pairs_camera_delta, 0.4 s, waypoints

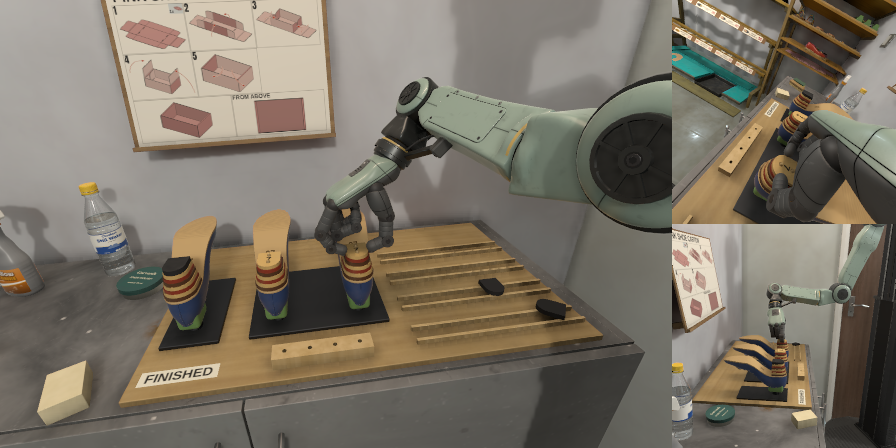R 34 50 549, 6 96 27, -99 9 -8, 18, tips 23 30 129, 23 81 131, 8 53 77, -14 51 68. Base. Camera 423, -5 -90 -43

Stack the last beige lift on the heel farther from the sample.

position x=+0 y=-5 z=-3 rotation rx=+0.0 ry=+0.0 rz=-0.1 grip=-1 thumb thumb_x=+0 thumb_y=-1 thumb_z=+0 index index_x=+0 index_y=+1 index_z=+0 middle middle_x=+0 middle_y=+0 middle_z=+1 ring ring_x=+0 ring_y=+0 ring_z=+0 | base forward=+0 left=+0 turn_left=+0.0
